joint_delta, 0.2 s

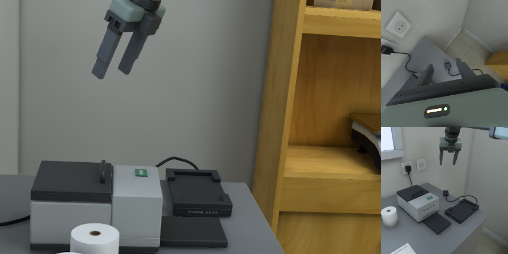R joints 34 255 -2 -66 5, 776 -496 243, 32 -25 -91, -62 -78 0, 68. Torso joints 777. Camera 779 659 455, -13 -95 -27, -99 12 8

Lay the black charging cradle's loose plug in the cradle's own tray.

R500502500497500500 T472
